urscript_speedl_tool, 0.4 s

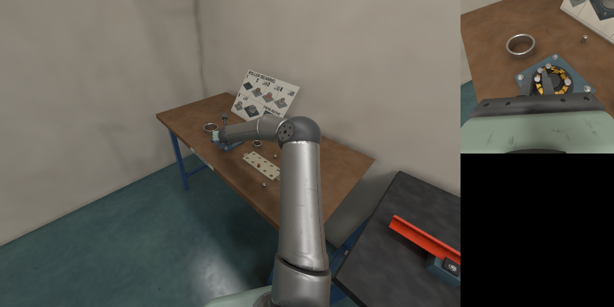R -46 540 797, -16 56 81, 98 0 19, 17. Base. Head -10 40. Camera 591, 0 64 77, 100 0 0

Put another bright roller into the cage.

speedl(in_tool([0.036, 0.034, -0.061, 0.00, 0.00, 0.00]), a=5)
rq_move(189)
set_base([0.000, 0.000, 0.000])
set_head([0.00, 0.00])
